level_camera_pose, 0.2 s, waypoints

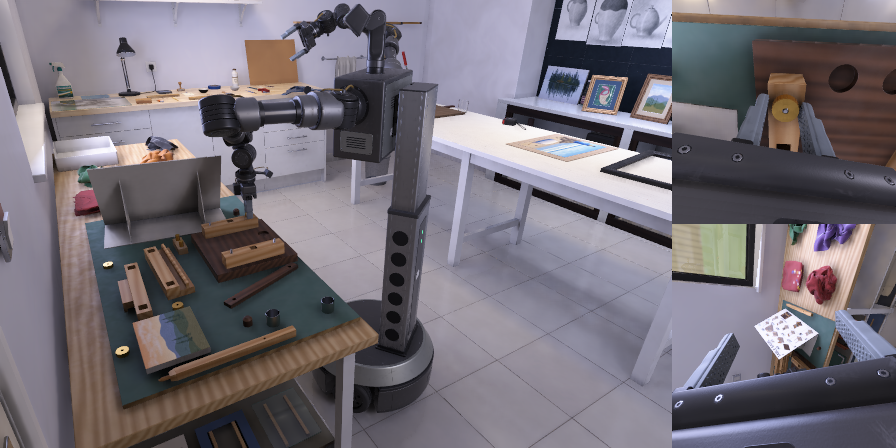R -207 145 2082, -80 50 -33, 26 78 57, 110. L -298 644 1421, 0 100 0, 34 0 -94, 35. Base. Camera 736, 1 43 90, 100 -1 0
R448536771420550467526578557110 L425661605500600500534500406035 B500500500

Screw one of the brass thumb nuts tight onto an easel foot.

R448536770 L426661605500600501559501419035
